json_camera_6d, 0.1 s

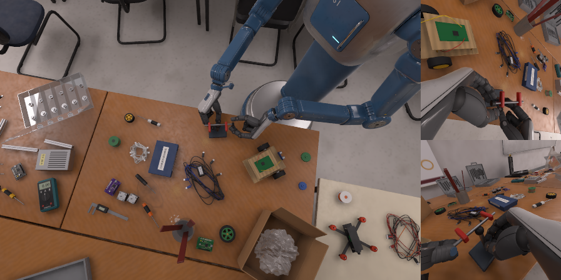R 31 -79 1220, 34 78 52, -88 46 -13, 0, tips 22 61 175, 33 82 177, 8 72 177, -14 61 80, -31 59 72. L 121 -82 1148, -88 -24 41, -1 -86 -51, 25, tips 21 -43 176, 34 -90 178, 9 -90 178, -14 -58 93, -30 -56 83. Camera 1977, 0 -25 -97
{"right": {"position": [0.031, -0.079, 1.220], "rotation": [0.341, 0.418, -0.842, -0.878, 0.461, -0.127], "gripper": 0.000, "thumb": [0.022, 0.061, 0.175], "index": [0.033, 0.082, 0.177], "middle": [0.008, 0.072, 0.177], "ring": [-0.014, 0.061, 0.080], "little": [-0.031, 0.059, 0.072]}, "left": {"position": [0.121, -0.082, 1.148], "rotation": [-0.476, 0.452, -0.754, -0.008, -0.860, -0.510], "gripper": 0.025, "thumb": [0.021, -0.043, 0.176], "index": [0.034, -0.090, 0.178], "middle": [0.009, -0.090, 0.178], "ring": [-0.014, -0.058, 0.093], "little": [-0.030, -0.056, 0.083]}}

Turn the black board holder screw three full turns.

{"right": {"position": [0.032, -0.079, 1.220], "rotation": [0.341, 0.418, -0.842, -0.878, 0.461, -0.127], "gripper": 0.000, "thumb": [0.022, 0.067, 0.173], "index": [0.033, 0.081, 0.177], "middle": [0.008, 0.069, 0.176], "ring": [-0.015, 0.061, 0.079], "little": [-0.030, 0.058, 0.073]}, "left": {"position": [0.122, -0.080, 1.147], "rotation": [-0.488, 0.594, -0.639, 0.002, -0.732, -0.681], "gripper": 0.020, "thumb": [0.021, -0.046, 0.176], "index": [0.034, -0.085, 0.178], "middle": [0.009, -0.086, 0.178], "ring": [-0.014, -0.057, 0.093], "little": [-0.030, -0.056, 0.084]}}
